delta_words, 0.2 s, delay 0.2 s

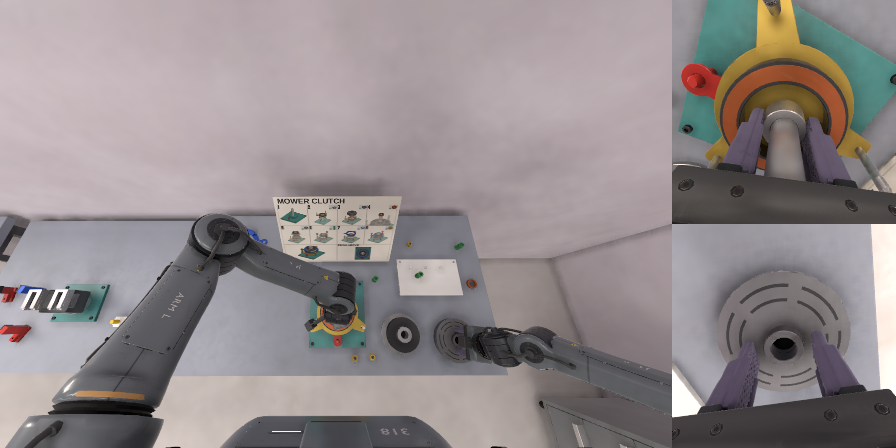R 419 849 -68, 0 100 0, -12 0 -99, 54. L 5 828 22, 0 100 0, -27 0 96, 40. Base. Head 0 67. Camera 900, 0 92 39, 100 0 0

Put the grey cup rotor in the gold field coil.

R right 1 down 9 away 1 tipaway 0 L right 1 up 5 away 1 tipaway 0 close 10 B500500500
